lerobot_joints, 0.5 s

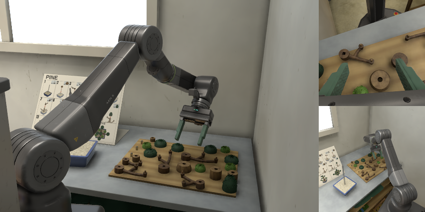R joints 33 64 47 -5 111 -7, 465 -359 135, -62 30 -73, 44 90 0, 76. Torso joints 465. Base. Camera -518 -308 555, 95 5 -29, 6 -100 2
{"j1.pos": 32.6, "j2.pos": 64.5, "j3.pos": 47.5, "j4.pos": -5.1, "j5.pos": 110.7, "j6.pos": -6.6, "grip.pos": 69, "t1.pos": 464.8, "forward.pos": 0.0, "left.pos": 0.0, "turn_left.pos": 0.0}

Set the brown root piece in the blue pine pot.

{"j1.pos": 31.4, "j2.pos": 71.3, "j3.pos": 47.4, "j4.pos": -4.1, "j5.pos": 103.8, "j6.pos": -4.8, "grip.pos": 60, "t1.pos": 464.8, "forward.pos": -0.1, "left.pos": 0.0, "turn_left.pos": 0.0}
